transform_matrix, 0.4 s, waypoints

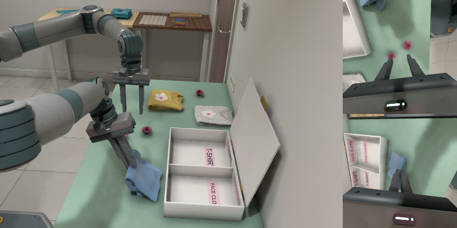R 621 -22 101, 35 0 -94, -94 1 -35, 7. L 590 254 122, 0 0 -100, -100 1 0, 52. Base. Camera 747 -707 723, -1 84 -54, 100 3 4
right matrix: -0.009 -0.935 0.354 0.621 -1.000 0.009 -0.002 -0.022 -0.002 -0.354 -0.935 0.101; gripper: 0.007
left matrix: -0.010 -1.000 -0.001 0.590 -1.000 0.010 0.000 0.254 0.000 0.001 -1.000 0.122; gripper: 0.052
base: 0.000 0.000 0.000

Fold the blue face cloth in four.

right matrix: -0.009 -0.892 0.452 0.585 -1.000 0.008 -0.005 -0.021 0.001 -0.452 -0.892 0.078; gripper: 0.005
